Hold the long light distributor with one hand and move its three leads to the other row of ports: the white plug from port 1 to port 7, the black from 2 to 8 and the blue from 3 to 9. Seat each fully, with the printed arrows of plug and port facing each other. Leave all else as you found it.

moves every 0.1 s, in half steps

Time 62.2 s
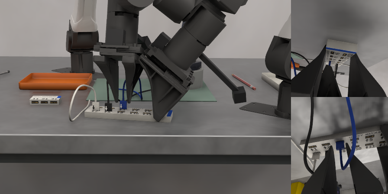C514 R491551434493596473599503484021 L506555434435575515481502402039

hold
hold
hold
R503524503505496497479
hold
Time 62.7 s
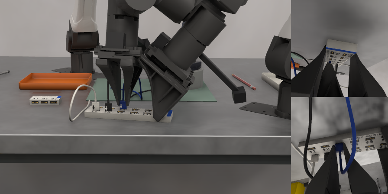C514 R491552434494596473599502485012 L506555434435575515481502402039

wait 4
R506500493497498497500
R510476482489498494500
R513450472481500493500
R516428464474500492500
R518414457471500489500
R518404452466500489500
R521396449464500488500
R521388446461500487500
R524380443458500486500
R525374440458500484500
R526368437455500483500
R526366437
R522382442462498484500
R516404449470498487500
R513426457480498489500
R509446463490496492500
R505462467495496494500
R501480469497496495500
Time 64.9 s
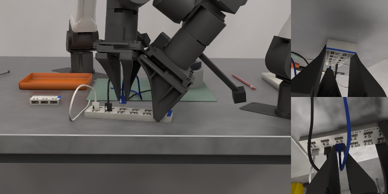C514 R491549433494596472599502485012 L506555434436575515480502402039

R500506480503498497500
R498526496
hold
hold
hold
